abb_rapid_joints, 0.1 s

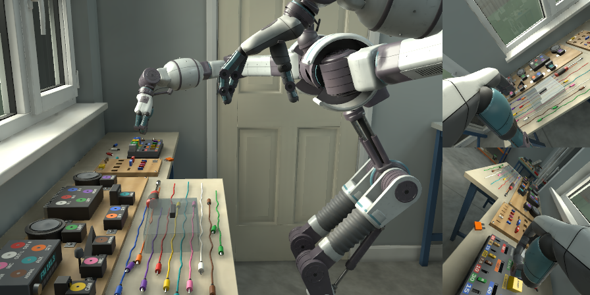R joints 115 56 -91 89 118 -58 -67, 781 -256 93, 14 2 -99, 6 100 3, 0, tips 24 49 134, 27 66 136, 9 54 92. L joints 102 131 -53 128 112 -63 3, 362 582 369, 0 0 -100, -100 0 0, 119, tips 22 14 152, 30 -130 154, 6 -130 154. Torso joints 388. Base. Camera 445 1503 487, 0 -97 -25, -100 0 0
T_ROB_R: MoveAbsJ [115.0,56.0,-90.9,88.9,118.2,-57.5,-67.0], vmax, fine, tool0;
T_ROB_R: g_MoveTo 0.0;
T_ROB_R: Set_thumb [24.2,49.2,133.8];
T_ROB_R: Set_index [27.5,66.3,136.1];
T_ROB_R: Set_middle [8.8,54.3,92.5];
T_ROB_L: MoveAbsJ [101.8,130.9,-53.0,127.6,112.2,-62.7,2.8], vmax, fine, tool0;
T_ROB_L: g_MoveTo 119.0;
T_ROB_L: Set_thumb [21.5,13.6,151.9];
T_ROB_L: Set_index [29.9,-129.7,153.6];
T_ROB_L: Set_middle [5.8,-130.2,154.5];
Set_torso [387.7];
Set_base [0.0,0.0,0.0];

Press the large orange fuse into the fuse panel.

T_ROB_R: MoveAbsJ [115.8,57.3,-92.5,92.2,114.6,-53.4,-53.9], vmax, fine, tool0;
T_ROB_R: g_MoveTo 2.4;
T_ROB_R: Set_thumb [24.2,40.0,132.8];
T_ROB_R: Set_index [26.5,76.6,135.1];
T_ROB_R: Set_middle [8.8,54.4,92.7];
T_ROB_L: MoveAbsJ [101.9,131.0,-53.0,127.6,112.2,-62.7,2.7], vmax, fine, tool0;
Set_base [0.0,-0.1,0.0];
